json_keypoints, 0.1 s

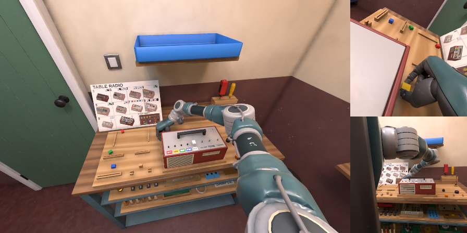R 600 -240 34, -16 15 -97, 45 89 7, 4, tips 15 33 124, 16 59 125, 7 44 72, -9 40 63, -21 39 57. Base. Head -31 40. Camera 127 -48 630, 66 -39 -64, -51 -86 0
{"arm": {"points": [619.1, -258.3, 150.8, 594.4, -250.4, 33.1, 605.0, -229.4, 34.6], "thumb": [15.4, 32.6, 124.2], "index": [16.3, 58.7, 124.9], "middle": [6.6, 43.8, 71.6], "ring": [-9.5, 40.2, 63.1], "little": [-20.9, 39.4, 56.8]}, "base": [0.0, 0.0, 0.000], "head": [-0.532, 0.694]}

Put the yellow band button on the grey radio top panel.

{"arm": {"points": [619.2, -258.0, 179.6, 595.3, -248.2, 62.0, 604.3, -230.4, 63.3], "thumb": [16.2, 44.2, 120.7], "index": [17.3, 49.2, 121.9], "middle": [6.6, 43.8, 68.6], "ring": [-9.5, 40.3, 61.1], "little": [-20.9, 39.4, 54.8]}}
